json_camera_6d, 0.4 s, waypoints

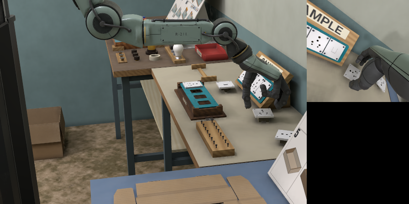R 335 2 1531, 4 93 35, 100 -2 -6, 70, tips 19 11 149, 31 100 150, 9 101 150, -13 49 79. Base. Camera 619, -4 -93 -36
{"arm": {"position": [0.335, 0.002, 1.531], "rotation": [0.045, -0.355, 0.934, 0.998, -0.023, -0.057], "gripper": 0.070, "thumb": [0.019, 0.011, 0.149], "index": [0.031, 0.100, 0.150], "middle": [0.009, 0.101, 0.150], "ring": [-0.013, 0.049, 0.079]}, "base": [0.000, 0.000, 0.000]}

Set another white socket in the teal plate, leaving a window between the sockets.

{"arm": {"position": [0.337, 0.025, 1.540], "rotation": [0.036, -0.359, 0.933, 0.998, -0.033, -0.052], "gripper": 0.070, "thumb": [0.019, 0.011, 0.149], "index": [0.031, 0.100, 0.150], "middle": [0.009, 0.100, 0.150], "ring": [-0.013, 0.049, 0.079]}, "base": [0.000, 0.000, 0.000]}
